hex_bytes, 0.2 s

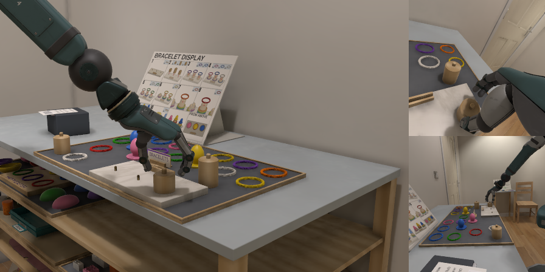R -78 260 849, 5 96 27, 98 0 -19, 56, tips 15 11 124, 24 83 125, 6 82 125. Base. Camera 1135, 0 23 97, 100 0 0

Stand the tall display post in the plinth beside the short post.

8B887177881D78974568B800800800800800800800800800800800800
